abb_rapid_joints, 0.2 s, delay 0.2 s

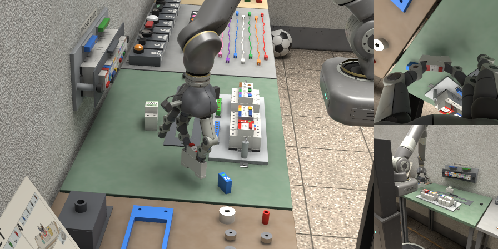R joints 0 33 31 116 -39 44 87, 494 208 99, 0 0 -100, 64 -77 0, 37, tips 0 -32 175, 30 104 172, 0 28 177, -30 107 171. Torso joints 821. Camera 417 1530 837, 7 -89 -45, -100 -9 4
MoveAbsJ [0.1,32.8,30.6,116.0,-38.5,44.2,87.0], vmax, fine, tool0;
g_MoveTo 36.7;
Set_thumb [0.0,-32.1,174.8];
Set_index [30.3,104.3,172.3];
Set_middle [0.0,27.9,176.7];
Set_ring [-30.3,106.7,170.9];
Set_torso [821.1];

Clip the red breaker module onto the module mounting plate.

MoveAbsJ [0.3,32.5,30.8,115.9,-38.3,44.7,86.4], vmax, fine, tool0;
g_MoveTo 21.8;
Set_thumb [0.0,-0.2,162.3];
Set_index [30.3,96.7,175.7];
Set_middle [0.0,-18.2,153.7];
Set_ring [-30.3,101.2,173.9];
